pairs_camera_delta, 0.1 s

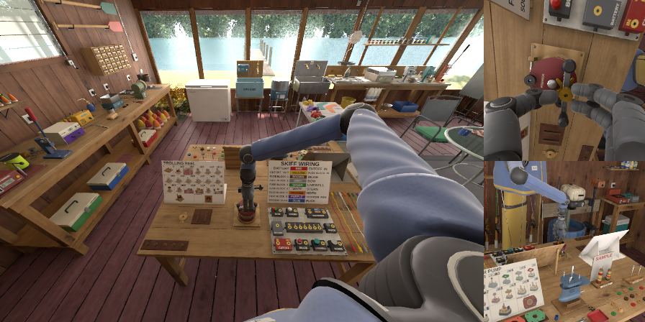R 30 257 940, 0 77 63, 8 63 -77, 20, tips 0 -22 158, 15 20 159, -15 21 159. Base. Camera 938, 0 -77 -63

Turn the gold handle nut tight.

position x=+0 y=+0 z=-1 rotation rx=-0.1 ry=-19.4 rz=-15.8 grip=-7 thumb thumb_x=+0 thumb_y=+5 thumb_z=+1 index index_x=+0 index_y=-4 index_z=+1 middle middle_x=+0 middle_y=-4 middle_z=+1 | base forward=+0 left=+0 turn_left=+0.0
